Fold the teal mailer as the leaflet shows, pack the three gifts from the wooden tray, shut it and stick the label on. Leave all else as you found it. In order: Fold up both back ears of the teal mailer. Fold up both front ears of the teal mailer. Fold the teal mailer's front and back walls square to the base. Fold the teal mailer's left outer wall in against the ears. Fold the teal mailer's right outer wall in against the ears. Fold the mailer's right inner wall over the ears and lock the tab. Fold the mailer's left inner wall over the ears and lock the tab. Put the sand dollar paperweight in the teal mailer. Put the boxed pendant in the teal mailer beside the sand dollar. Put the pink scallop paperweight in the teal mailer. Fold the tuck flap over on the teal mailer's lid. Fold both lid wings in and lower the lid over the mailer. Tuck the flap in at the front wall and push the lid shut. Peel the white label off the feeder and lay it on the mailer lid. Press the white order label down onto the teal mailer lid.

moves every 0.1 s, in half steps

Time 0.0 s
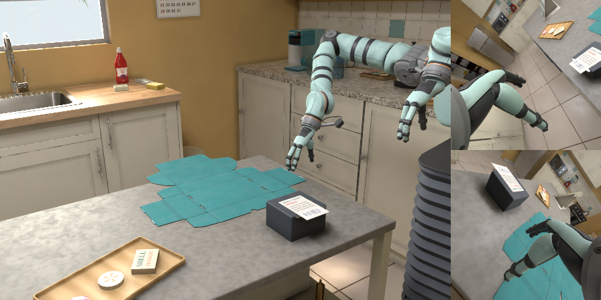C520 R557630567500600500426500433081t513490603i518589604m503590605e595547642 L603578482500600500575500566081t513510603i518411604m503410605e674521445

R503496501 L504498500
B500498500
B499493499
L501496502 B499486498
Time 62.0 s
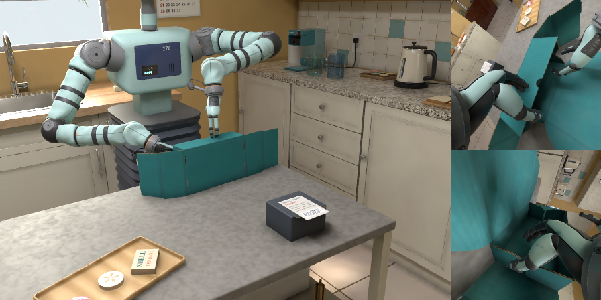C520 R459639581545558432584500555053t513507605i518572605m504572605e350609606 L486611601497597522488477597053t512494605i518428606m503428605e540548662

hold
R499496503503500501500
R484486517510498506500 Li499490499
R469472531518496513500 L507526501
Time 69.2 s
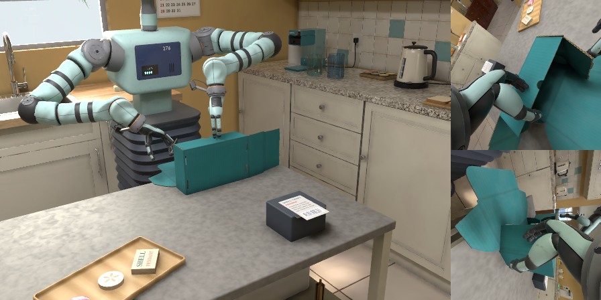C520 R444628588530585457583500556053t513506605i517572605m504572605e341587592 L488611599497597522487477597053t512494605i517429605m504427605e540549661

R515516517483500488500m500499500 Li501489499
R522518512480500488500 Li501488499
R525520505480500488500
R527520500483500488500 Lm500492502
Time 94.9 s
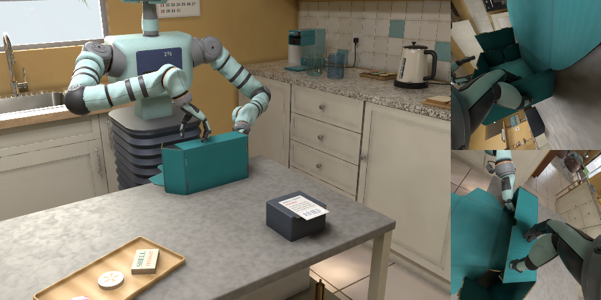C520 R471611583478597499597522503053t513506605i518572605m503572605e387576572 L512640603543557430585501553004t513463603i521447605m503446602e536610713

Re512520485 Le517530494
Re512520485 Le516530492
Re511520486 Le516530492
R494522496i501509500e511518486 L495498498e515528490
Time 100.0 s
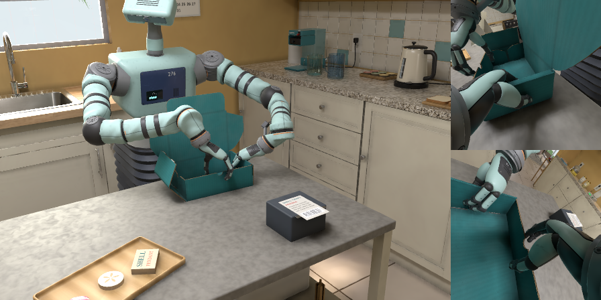C520 R490638567494599513594510469053t513506605i518572605m503573605e397600572 L509646602470583548586500552003t511461603i514446605m504444603e542599663

hold
Lt510470481m499507497
hold
hold
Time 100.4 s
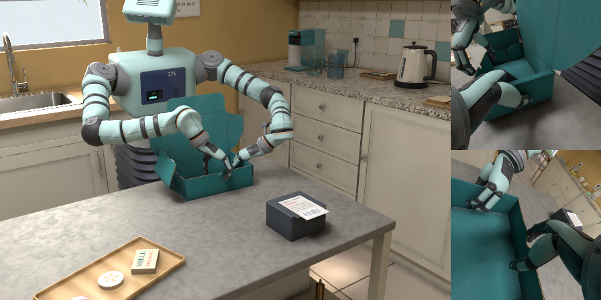C520 R489638568494599513594510468054t513506605i518573605m503573605e396601572 L509646602470583548586501552003t511461603i514446605m503444602e542599663

L497508499504504500500t509473484i503520492m500506498
L496512496504508498500t509475485i503519492m500505498
Ri500498500 L494516492505508497500t508476486i502518493m500504498
L491520491507510496500t504475486m501502500
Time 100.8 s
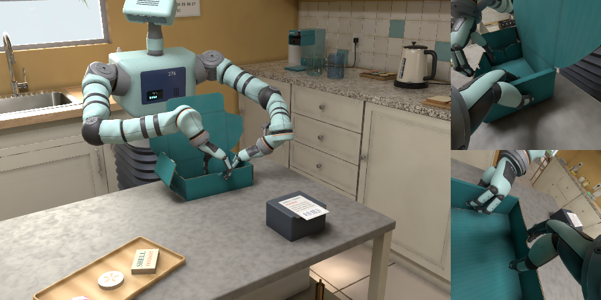C520 R489638568494599512594510468054t513506605i517573605m503573605e397601572 L509646601474583549588500547004t515463604i519447605m503445602e540599660

Ri501498500 L491522491507510496500t502475486i498516494e466516468
L489522492506508499500t501475486e467520474
Ri502497500
Li499515494
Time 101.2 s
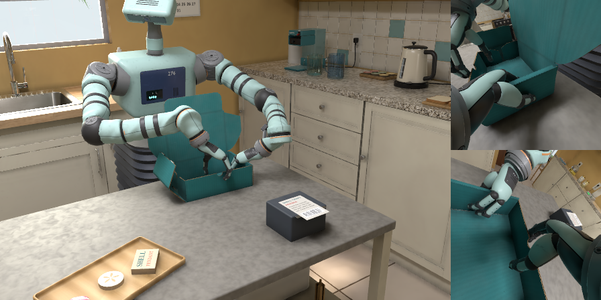C520 R489638568494599512594510468054t513506605i516574605m503573605e397601572 L508647599478583551591498542004t518463604i518447605m504446603e536600656

L494518501506500499500
Ri502496500 Lt498476487
Ri503496501
Ri503495501
Lt498477488i498513495m500499500
L495520503t497480490i498511496m500498501
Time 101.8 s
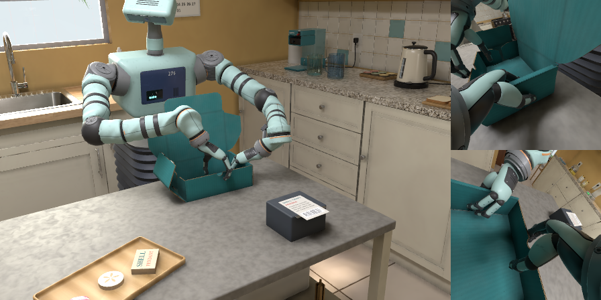C520 R489638568494599512594510468054t513506605i517573606m503573605e397601572 L508647599478583551591498542004t519463604i518447605m504445603e536600655

L495522503t497482492i499509497
Ri503494500 L494522501t496484493m500498501
L495522503t496485494i500508498
Li499507498m500498501
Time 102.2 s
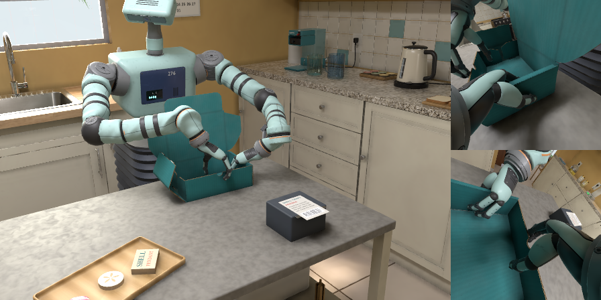C520 R489638568494599512594510468054t513506605i518573606m503573605e397601572 L508648599479584551591498542006t519464604i518448604m504443604e536600655

Lt495485494i499506498
Ri502493500 Lt495485494m500499500
L496520504t495486494
R499498503 L496520504508498503500t496482492i500508497m500501499
R502490495 L496516504t498471484i499515494m500505498
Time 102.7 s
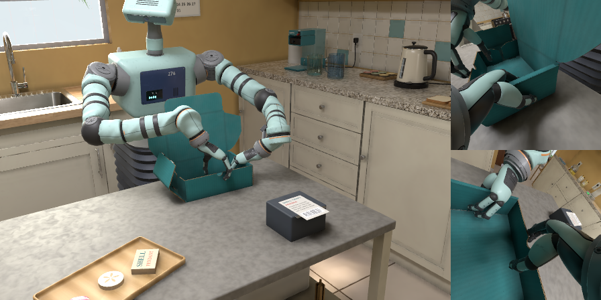C520 R489637567494599512594510468054t513506605i518573606m503573605e397600572 L508648599479584550591498542007t519465605i518449604m504443604e536600655

R504478487500496500500i502493499 L495514503509496504500t500465477i499519491m500507497
R503460480500494500500 L494512501507496505500t500465477m500506498
R497444477502494499500i500495499 L494510501506496504500t500465478i500521491m500504499
R479434477504490498500i500498500 L496506502506494504500
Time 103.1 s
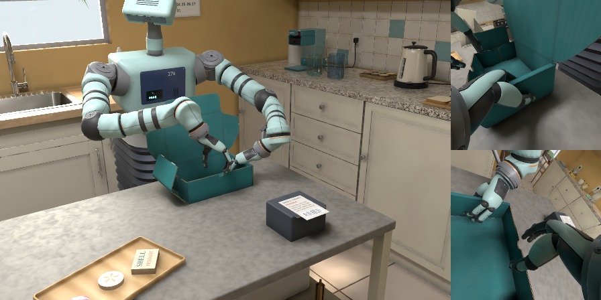C520 R489628563493599513595510472050t513506605i520566605m503573605e398596570 L507648598477583550590499544003t518462604i515447604m503447602e536601656

R461430477504484496500i498504501 L498504501505494506500
R441434476507478492500i498505501 Li502523490
R422442474509474491500i499504500
R408450473511470490500
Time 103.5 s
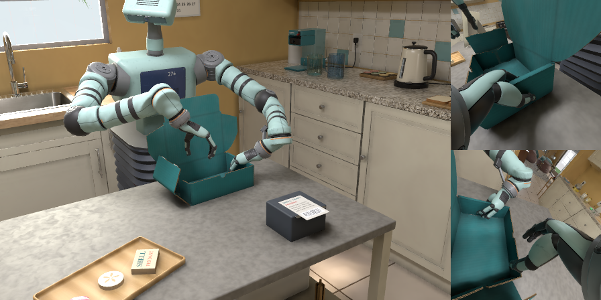C520 R475615558497599517599505489053t513506605i518571605m503573605e386590567 L507648598474583550589501545003t519462604i520446605m503446602e536601656

R401458472512466487500i500501500
R398470476512462485500
R399484482513458482500 L497504508505500502500
R402504487513458482500
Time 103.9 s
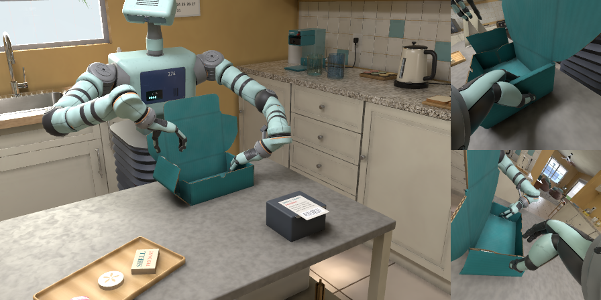C520 R453610553504597525598492518053t513506605i518572605m503573605e370590568 L507648598474583550589500546003t519462604i520446605m503447602e537601656

R410524494512460483500e458532519
R428544499510468484500
R447558502507476487500 Lt501467478i496524489
R468562503504486494500
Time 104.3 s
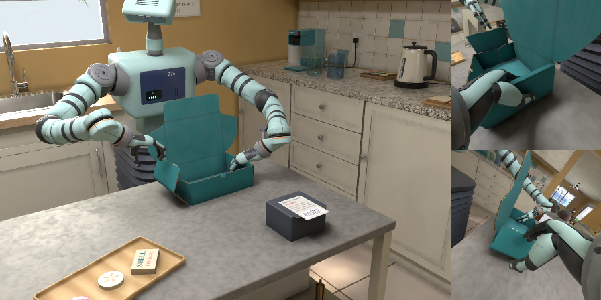C520 R439620552509594532590479538053t513506605i518572605m503573605e361598573 L507648598474583550589500546003t519462604i519446605m503446602e537601656

R485556505502494499500
R496532504
R499510503
hold
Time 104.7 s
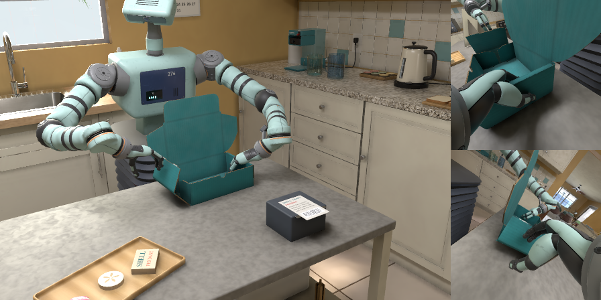C520 R437627553508594533590479539053t513506605i518572605m503573605e360602574 L507648598474583550589500546003t518462604i518446605m503446602e536601656

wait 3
R502496504
hold
R502498504
hold
hold
Lt503467478i498525488m501504499
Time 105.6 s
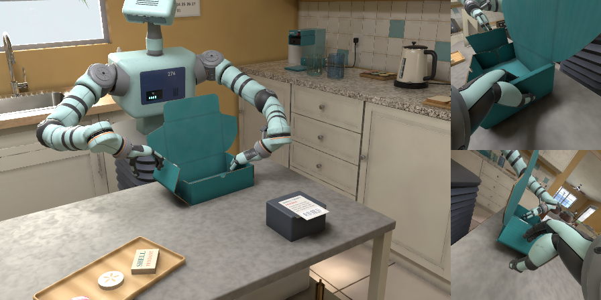C520 R438627553508594533590479539053t513506605i518572605m503573605e361602574 L507648598474583550589500546003t518462604i518446605m503446602e536601656

R508498498500496500500
R521502489500492500500
R533504486500488500500
R543502487499488498500
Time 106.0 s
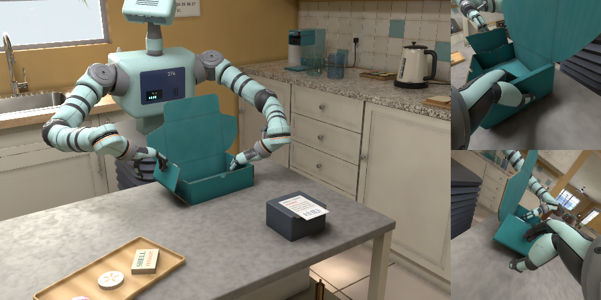C520 R442627551506594534587478544053t513506605i518572605m503573605e367601572 L507648598474583550589500546003t519462604i518446605m504446603e536601656

R546500494499490498500
R549496504500492500500
R550496515498494501500
R551496526
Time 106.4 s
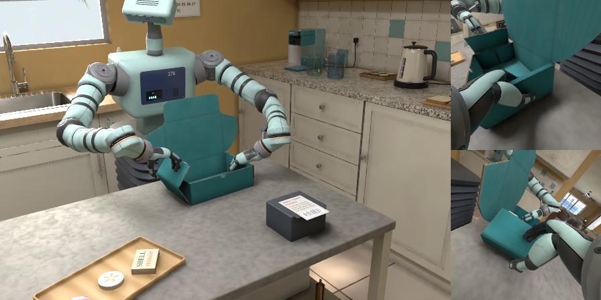C520 R452628551504594534584478550053t513506605i518572605m503572605e379601570 L507648598474583550589500546003t519462604i518446605m504446603e536601656

R547500535499500503500m500500501
R540504538503498505500
R532508537505498509500
R523510537505496515500
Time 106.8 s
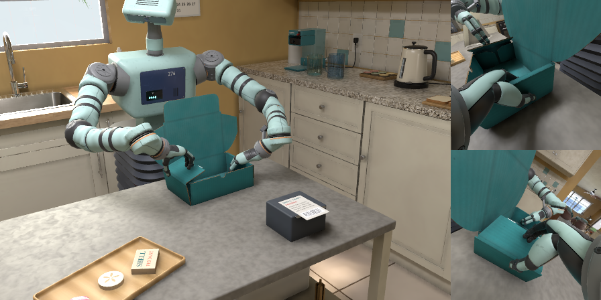C520 R461629558500593536584481550053t513506605i518572605m503571606e385602571 L507648598474583550589500546003t519462604i518446605m504446603e536601656

R514514536508496521500
R503520532509496522500
R496524527511494521500
R494528519510494520500
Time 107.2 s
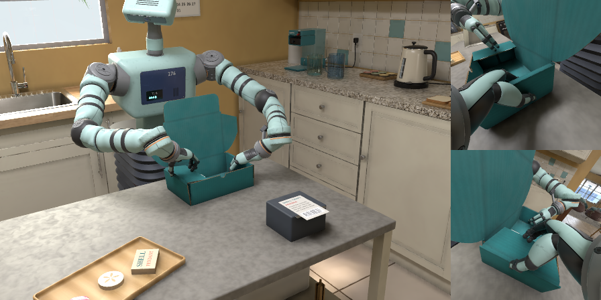C520 R462633565484589542584491553053t513506605i518572605m503572606e389601571 L507648598474583550589500546003t519462604i518446605m504446603e536601656

R493530513508496516500
R491528509506496512500m500500499 Lt504468478
R494520505505498509500
hold
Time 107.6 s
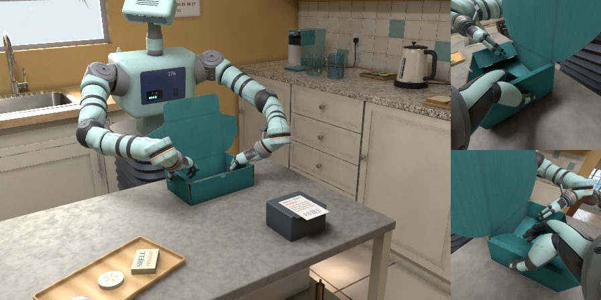C520 R460639567474585546584496555054t513506605i518572605m503573605e393602572 L507648598474583550589500546003t519462604i518446605m504446603e536601656

hold
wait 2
Rm500499501
R498498501
hold
